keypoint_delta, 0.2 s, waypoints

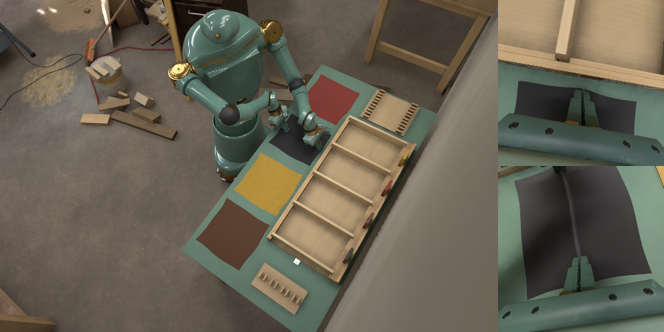R 46 1580 1016, 38 88 -30, -61 -1 -79, 2. L 207 1580 895, 32 91 -25, -61 0 -79, 2. Base. Camera 2396, -8 89 45, 100 9 0

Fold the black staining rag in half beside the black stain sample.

R501502499496501498502501505 L501503500503501504498501497 B500500500
